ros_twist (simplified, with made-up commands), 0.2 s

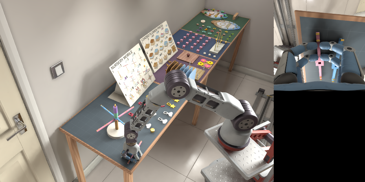R 796 -236 777, 0 0 -100, 58 -82 0, 4, tips 18 -11 127, 18 8 127, -18 9 127, -18 -11 127. Base. Camera 1164 559 2047, -34 -68 -64, -89 45 0

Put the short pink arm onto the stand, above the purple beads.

twist: {linear: {x: 0.000, y: 0.000, z: 0.000}, angular: {x: 0.00, y: 0.00, z: 0.00}}
gripper: {position: 0.000}
thumb: {thumb_x: 0.000, thumb_y: -0.027, thumb_z: 0.019}
index: {index_x: 0.000, index_y: 0.037, index_z: 0.032}
middle: {middle_x: 0.000, middle_y: 0.033, middle_z: 0.031}
ring: {ring_x: 0.000, ring_y: -0.035, ring_z: 0.031}
cmd_vel: {linear: {x: 0.000, y: 0.000}, angular: {z: 0.00}}
